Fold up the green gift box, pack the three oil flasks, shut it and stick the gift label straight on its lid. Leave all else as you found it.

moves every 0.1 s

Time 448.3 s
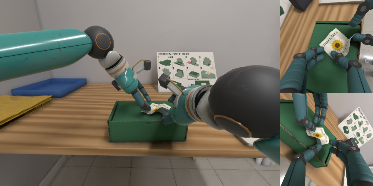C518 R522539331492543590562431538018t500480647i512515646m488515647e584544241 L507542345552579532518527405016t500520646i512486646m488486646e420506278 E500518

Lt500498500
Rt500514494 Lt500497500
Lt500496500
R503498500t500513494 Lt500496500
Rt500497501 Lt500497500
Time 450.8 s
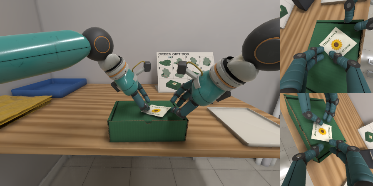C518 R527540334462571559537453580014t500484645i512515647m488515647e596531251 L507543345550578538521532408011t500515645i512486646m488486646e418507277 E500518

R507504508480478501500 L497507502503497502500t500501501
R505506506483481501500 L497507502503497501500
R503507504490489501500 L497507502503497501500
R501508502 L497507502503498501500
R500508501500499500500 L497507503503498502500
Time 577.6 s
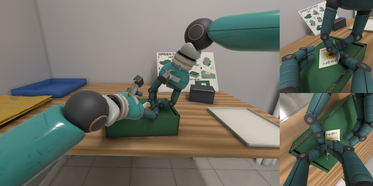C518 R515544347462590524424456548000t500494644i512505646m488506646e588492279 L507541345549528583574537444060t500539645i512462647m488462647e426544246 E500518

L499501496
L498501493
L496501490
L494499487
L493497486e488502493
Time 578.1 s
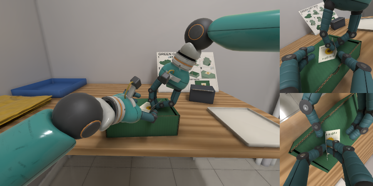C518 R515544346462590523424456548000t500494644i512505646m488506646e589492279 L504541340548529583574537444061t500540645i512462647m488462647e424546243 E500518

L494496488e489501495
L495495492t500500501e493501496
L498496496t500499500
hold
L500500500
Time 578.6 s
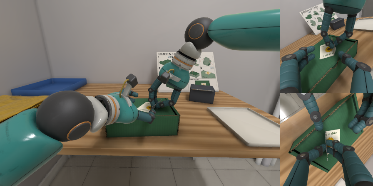C518 R515544346462590524424456548000t500494644i512505646m488506646e589491279 L503539337548528583574537444061t500540646i512462647m488462647e421546241 E500518

hold
hold
hold
L500500500
L500499500
hold
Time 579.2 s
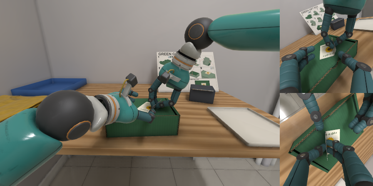C518 R515544346463590523424456548000t500494644i512505646m488506646e589492279 L503538337548528583574537444060t500540646i512462647m488462647e421546241 E500518

hold
hold
L498498501499503501500t500492500i500508500m500508500
L495496502497507502500t500488500i500512500m500512500
L493494502495510503500t500488500i500512500m500512500
L492493503494511503500t500488500i500512500m500512500
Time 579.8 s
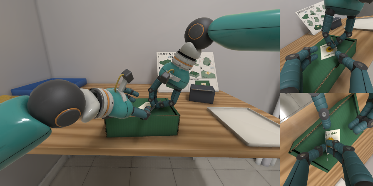C518 R515544346463590523424456548000t500494644i512505646m488506646e589492279 L501537338555533577568537436040t500529646i512472647m488472647e414540247 E500518

L492493504494513503500t500488500i500512500m500512500
L493494505493515504500t500494500i500505500m500505500
L493495507492516505500t500495499i500504499m500504499
L495496509492516505500t500496500i500503500m500504500
L497497511492517505500t500497499i500503499m500503499
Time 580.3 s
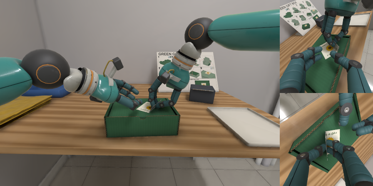C518 R515544346463590524424456548000t500494644i512505646m488506646e589492279 L498535340569547555544532416018t500518645i512482646m488482646e400519261 E500518

L499498512491517505500t500493497i500506498m500506498
L500499512491517505500t500499500i500501500m500501500
L501501511491517505500t500496499i500503500m500503500
L502501510492517504500t500493498i500505499m500505499
L503502509493516504500t500501500i500499500m500500501
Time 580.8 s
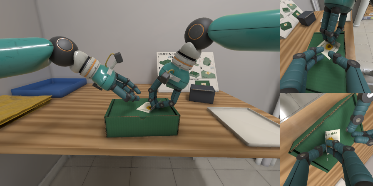C518 R515544346463590523424456548000t500494644i512505646m488506646e589492279 L498536346577560522512521403007t500511643i512487645m488487646e407506273 E500518

L503506508494514504500t500498500i500502500m500503500
L502509508494513503500t500505502i500498501m500498501
L501511507495510503500i500499501
L501510505497507503500
L501509502498504502500t500502501
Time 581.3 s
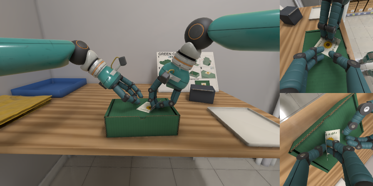C518 R515544346463590523424456548000t500494644i512505646m488506646e589492279 L499540349575566499489511401010t500514645i512486646m488487646e423500281 E500518

L500508501
L499507500
L500507500
L500506500
L500507500
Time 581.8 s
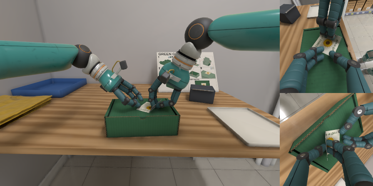C518 R515544347463590524424456548000t500494644i512505646m488506646e589492279 L499543349575566498488511401012t500515645i512486646m488487646e426501281 E500518

Ri500476486
hold
Lm500498502
L499507499m500497502
R500499500500500499500
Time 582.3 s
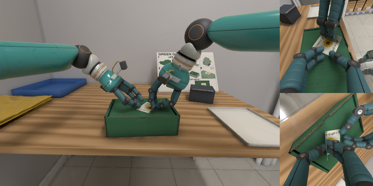C518 R515544347462590523425456548000t500494644i512505646m488506646e589492279 L499543349575566498488511401011t500515645i512486646m488487645e426501282 E500518

R499499501498500496500 Lm500497503
R498498502496500493500 L499508500m500496503
R498498502495500492500 L499509500
R498498502495500493500 L500510499
R499498501497500496500 Lm500495503
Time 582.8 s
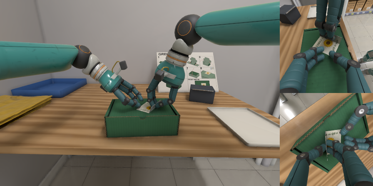C518 R514544347471594518421466551000t500494644i512505646m488506646e581488282 L499543350576565499488512401011t500515646i512486646m488488646e426501282 E500518

R500498500 Lm500494503
R500498500
hold
Lm500493504
hold
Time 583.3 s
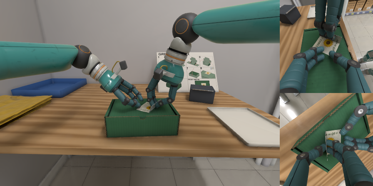C518 R514543347473595516420469551000t500494644i512505646m488506646e581488283 L499543350576565499488512401011t500515646i512486646m488488646e426501282 E500518

Lm500492504
hold
R500498500 Lm500491504
hold
R501498500 Lm500490504
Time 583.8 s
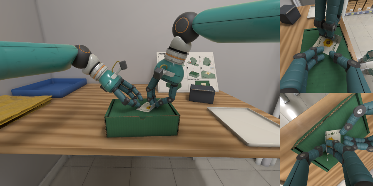C518 R514543347473595517420469551000t500494644i512505646m488506646e581487283 L499543350576565499488512401011t500515646i512486646m488488646e426501282 E500518

hold
hold
Lm500489504
hold
hold
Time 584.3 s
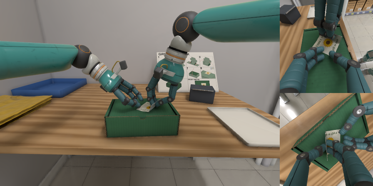C518 R514542347473595517420469551000t500494644i512505646m488506646e581487283 L499543349576565499488512401011t500515646i512486646m488488646e426501282 E500518

Lm500488504
R501499500
R501498500
Lm500488505
Lm500487505
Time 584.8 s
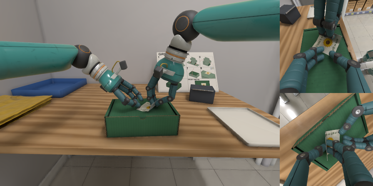C518 R514542347473595517420469551000t500494644i512505646m488506646e581487283 L499543349576565498488512401011t500515646i512486646m488487646e426501282 E500518

hold
hold
R500499501 L500510500m500486505
R498497502
R498496502 L500509500
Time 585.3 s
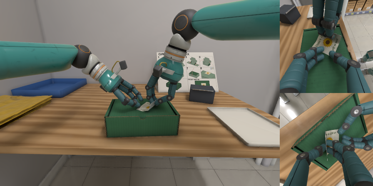C518 R514541347473595517420469551000t500494644i512505646m488506646e580487283 L499543349575566498488512401012t500515646i512486646m488487646e426501282 E500518

R498496502
R498497502t500525484 Lm500486504
R498497502501499501500
R498497502502499502500 Lm500485504
R499497502501500502500
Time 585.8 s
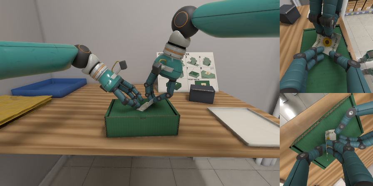C518 R513539348472594518420466550000t500494644i512505646m488506645e580486283 L499543349575566498488511401012t500515646i512486646m488487646e426501282 E500518

R500497502501500502500
R500496501501500502500
hold
hold
hold
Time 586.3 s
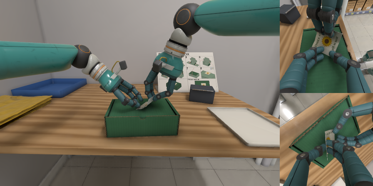C518 R512537348470593519421464550000t500494644i512505646m488506646e581486283 L499543349575566498488511401012t500515645i512486646m488486646e426501282 E500518

hold
hold
hold
R501503502 Lm500486505
R501503503
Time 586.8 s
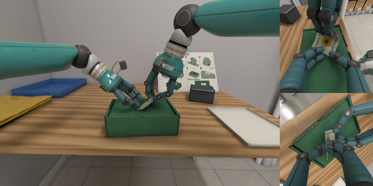C518 R513538348470593519421464550000t500494644i512505646m488506646e581486283 L499543349575566498488511401012t500515646i512486646m488486646e426501282 E500518

R500502502
hold
hold
R501499502501500502500
R501498502502500504500
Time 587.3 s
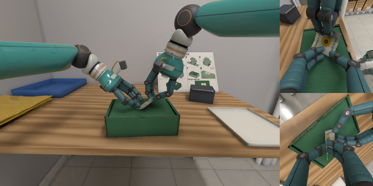C518 R513537348468593520422462550000t500494644i512505646m488506646e582487283 L499543349575566498488511401012t500516646i512486646m488486647e426501282 E500518

R501498501503500505500
R500497501504500506500
R501496501505500507500
R503496500505500508500 Lm500485504
R503496499504500508500
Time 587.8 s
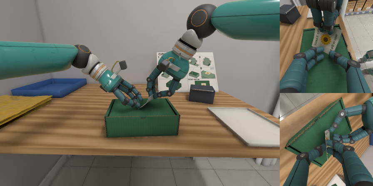C518 R513535348457586528427449546000t500494644i512505646m488506646e589490279 L499543349575566498488511401012t500516646i512486646m488486647e425501282 E500518

R503498500503500506500
R502499501502500504500
R500500501
R500501501500500501500
hold
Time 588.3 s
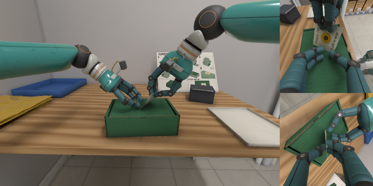C518 R513534348453583530430444544000t500494644i512505646m488506646e593491277 L499543349575566498488511401012t500516646i512486646m488486647e426501282 E500518

hold
hold
R500499501 L501505501
R500498501 L501501502
R500498503500496501500e500496500 L501496502
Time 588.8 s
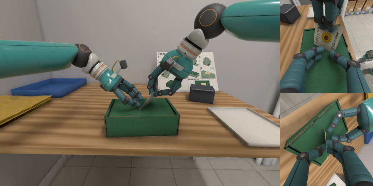C518 R513533348452583529430444544000t500494644i512505646m488506646e593491277 L499542349575566498488511401017t500516646i512486646m488477650e425501282 E500518

R499499504501493503500 L501492501m500492502
R499499504502490504500 L499492501502497500500m500505499
R498501503501487505500 L496496501504494501500m500512497
R497501505501486506500 L493498501504492502500m500512496
R497502506502485507500 L493497501505492502500e477500493
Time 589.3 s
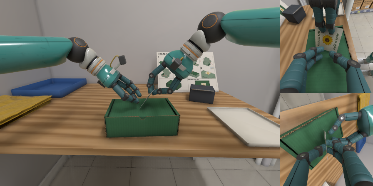C518 R512533350439577519428436526000t500494644i512505646m488506646e591493277 L498539350573568509497516401013t500516646i512486646m488484647e419501280 E500518

R497503506502484507500 L494498501505492501500
R497503506502484506500 L495498501505492501500
R497503506502485506500 L495498501504493501500m500501500
R497503506502486506500 L495498501504494501500
R498504505502488505500 L497500501
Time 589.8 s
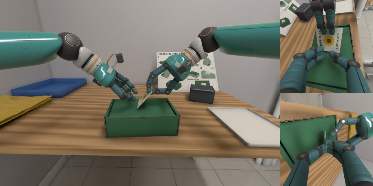C518 R510534353427569503431427504000t500494644i512505646m488506646e580495281 L495537351570567524509525404012t500516646i512486646m488486647e410501277 E500518

R498503503501491503500
R499502502501495502500
hold
R500502500500499500500
hold
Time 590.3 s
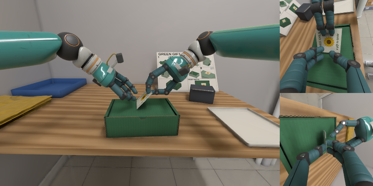C518 R510534353426567498433426498000t500494644i512505646m488506646e574494282 L495537351570567524509525404012t500516646i512486646m488486647e410501276 E500518

hold
hold
hold
R500500499
L500502499
R500500499
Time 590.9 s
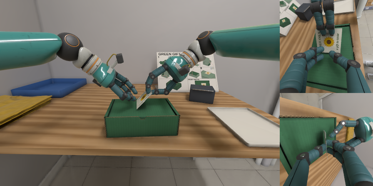C518 R510534353426567498433426498000t500494644i512505646m488506646e574494282 L495538351570567524509525404012t500516646i512486646m488486647e410501276 E500518

L500501500
hold
hold
R499502500497500500500
R497504500495500500500t500524485i500475485
R498506500
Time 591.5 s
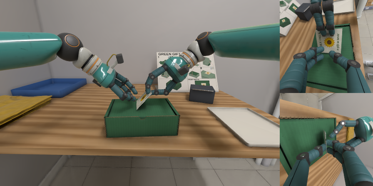C518 R509535353426567496433426501000t500494644i512505646m488506646e572493283 L495538351570567524509525404012t500516646i512486646m488486647e410501276 E500518

R501508500
R504509500500500501500
R506510500500500502500
R506510500500500502500
R505509501500500502500
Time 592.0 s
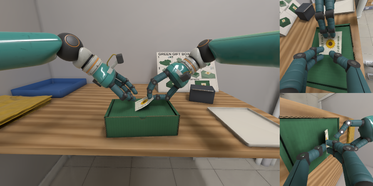C518 R511540353424565495435424502000t500494644i512505646m488506646e571495283 L495538351570567524509525404012t500516646i512486646m488486647e410501276 E500518

R504508501
R504508500
R503507500
R502506500
hold
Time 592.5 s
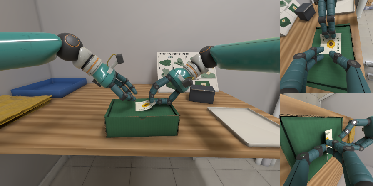C518 R513543353424564495436423502000t500494644i512505646m488506646e570497282 L495538351570567524509525404012t500516646i512486646m488486647e410501276 E500518

hold
hold
hold
L507504498500505498500
L513507495499510496500
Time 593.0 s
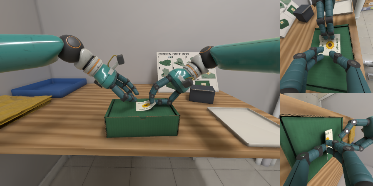C518 R513543353424564495436424502000t500494644i512505646m488506646e570497282 L497539350572566520505524403012t500516646i512486646m488486647e411502277 E500518

L514509495499510496500
L511507497499508496500
L506507498499505497500
L502507499500502499500
L501507500
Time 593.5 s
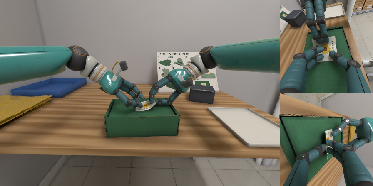C518 R513543353424564495436424502000t500494644i512505646m488506646e570497282 L501542349577563511496523403012t500516646i512486646m488486647e417505277 E500518

L500506500
L500505500
L500505500
L499506500
L499507500
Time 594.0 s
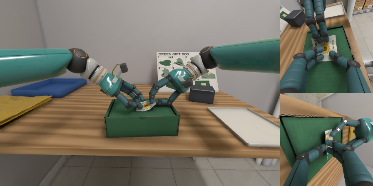C518 R513544353424564495436424502000t500494644i512504646m488506646e570497283 L501543349578562512496524403012t500516646i512486646m488486646e418506277 E500518

hold
R500500501
Lm500499501
hold
hold
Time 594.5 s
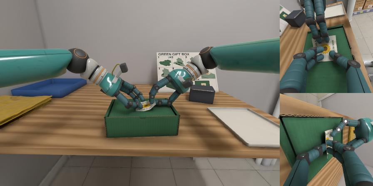C518 R513544353424564495436424502000t500494644i512504646m488506645e570497283 L501543349578562512496524403012t500516646i512486646m488486646e418506277 E500518

L499508499501497501500
L500508499503495500500m500499502
L499509499504494499500
L500509499504494499500m500498502
L500509499503495500500
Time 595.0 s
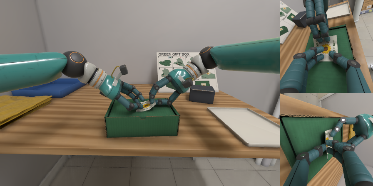C518 R513544353424564495436424502000t500494644i512504646m488506645e570497283 L501544349577559524505532405011t500514645i512486646m488487647e413509274 E500518

L500509499502496500500
L500508500
Lm500498501
hold
hold
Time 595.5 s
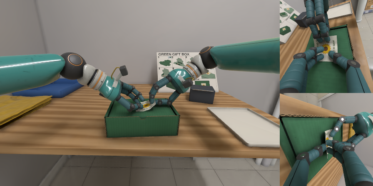C518 R513544353424564495436424502000t500494644i512504646m488506645e570497283 L501544349577558527508533406010t500514645i512486646m488486647e411510273 E500518

R500499501t500513494i500487494m500489495 Lt500503502
R500498501t500500499i500499500m500499500
R501498501t500499500i500501500m500501500
R501498501t500498500i500503500m500503500 Lt500504502
R503499501t500497500i500504500m500504500
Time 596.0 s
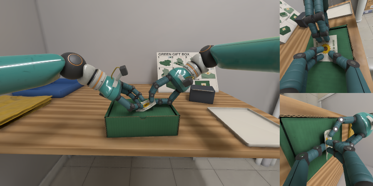C518 R513543353424564495436424501000t500491645i512507646m488508646e570497283 L501544349577558526508533406010t500513645i512486646m488486647e411510273 E500518

R504499501t500494500i500507500m500506500 Lt500505502
R507499501t500493500i500507500
R510499501t500494499 Lm500498500
R512500502t500496499m500502500 Lt500506502
R513500502m500502501 Lm500501499
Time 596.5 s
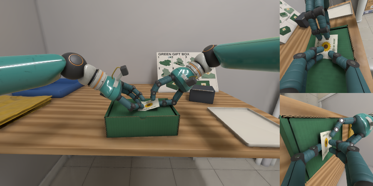C518 R516542353423564495436423501015t500481645i512514646m488513646e572496282 L502544349577557527508533406010t500513645i512486646m488484647e411510273 E500518

R514500502 Lt500507502
R516499502t500501500 Lt500508502
R517498502t500502500 Lm500501500
R516497502 Lt500508503
R513497502t500502500 Lt500508503
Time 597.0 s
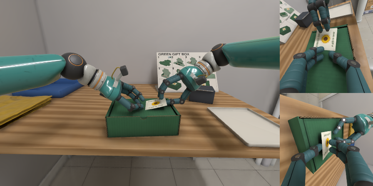C518 R523541353424564495436423502015t500482645i512514646m488515647e574496282 L502544349577557527508533406011t500514645i512486646m488485647e411510273 E500518

R507498501t500502500
Lt500508503
hold
Rt500501500 Lt500509503
hold
hold
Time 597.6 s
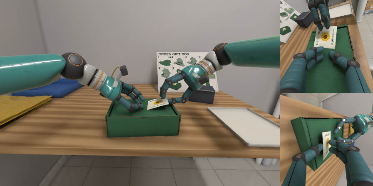C518 R524541353424564495436424502013t500485645i512514646m488515647e575495282 L502544349577557527508533406011t500514645i512486646m488486647e411510273 E500518

hold
R500500501
hold
Rt500499500
R500500501 Lt500510503
hold
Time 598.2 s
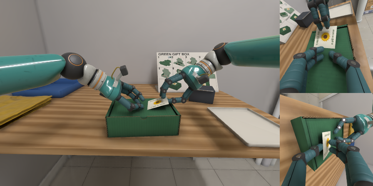C518 R524541353424564495436424502014t500484645i512514646m488515647e575495282 L502544349577557527508533406011t500514645i512486646m488486647e411510273 E500518

hold
Ri500497500m500496500 L500504500500500501500
Ri500496500m500494500 L501499501500500500500
Ri500496500 L502495501
Ri500496500m500494499 L501492500t500507501
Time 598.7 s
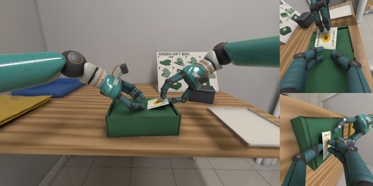C518 R524540353424564495436424502009t500484645i512510646m488509647e575495282 L502542349577557527508533406019t500522648i512486646m488486647e411510273 E500518

Ri500496500m500494500 L493488499499502501500t500501500e495489503
Ri500495500 L485486500497503502500t500494498e493486504
Ri500495500m500497500 L483490501496504502500t500492498e495489503
R500502500t500503499i500499499m500499499 L486495500496504501500e498493502
R500500500t500506498i500498498m500497498 L491497500
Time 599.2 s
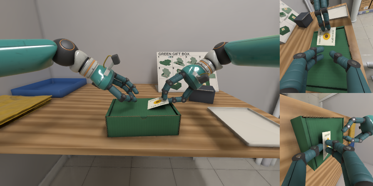C518 R524540353424564495436424502002t500485645i512505646m488504646e575495282 L495536349577560519502528404013t500516646i512486646m488486647e409504275 E500518

R500499500t500507497i500498498m500496497 L495498500499501501500
R500501499t500505498m500497498
R500500500t500504499i500497499m500497499
hold
R500500500 L500501500
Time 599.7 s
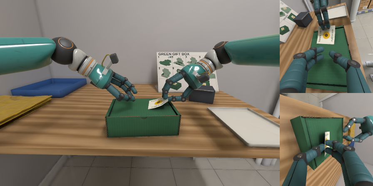C518 R524540353424564495436424502000t500489644i512504645m488503645e575494282 L494536349577561519501528404012t500516646i512486646m488486647e409504275 E500518

Rm500496499
Rt500504499
Ri500497499
Ri500496499
Rm500496498
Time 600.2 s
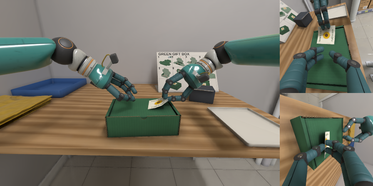C518 R524540353424564495436424502000t500489644i512504645m488502646e575494282 L494536349577561519501528404012t500516646i512486646m488486647e409504275 E500518

Rt500505498
R500501499m500495498
hold
hold
hold
